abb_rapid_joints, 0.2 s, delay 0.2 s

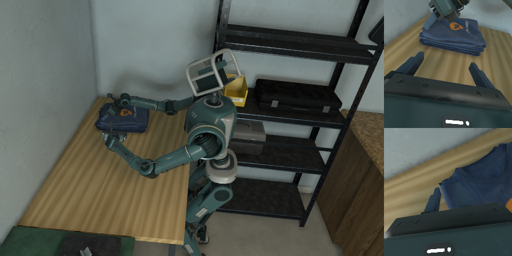R joints 48 27 -30 72 25 -68 -152, 690 -301 905, 66 -8 -75, -16 -99 -4, 36. L joints 55 8 -58 60 104 -44 -68, 577 -125 915, 16 -92 -36, -99 -15 -7, 108. Torso joints 391. Base. Camera 136 1404 2025, -1 -83 -55, -99 -5 9
T_ROB_R: MoveAbsJ [48.2,26.9,-30.4,71.9,24.7,-68.3,-151.9], vmax, fine, tool0;
T_ROB_R: g_MoveTo 36.0;
T_ROB_L: MoveAbsJ [54.5,7.6,-57.9,59.8,104.0,-44.2,-68.1], vmax, fine, tool0;
T_ROB_L: g_MoveTo 107.6;
Set_torso [391.1];
Set_base [0.0,0.0,0.0];

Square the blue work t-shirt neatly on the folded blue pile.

T_ROB_R: MoveAbsJ [47.9,26.2,-30.9,70.8,24.3,-67.4,-151.6], vmax, fine, tool0;
T_ROB_R: g_MoveTo 40.4;
T_ROB_L: MoveAbsJ [54.6,7.6,-58.0,59.8,104.0,-44.2,-68.1], vmax, fine, tool0;
Set_base [-0.1,0.0,0.0];
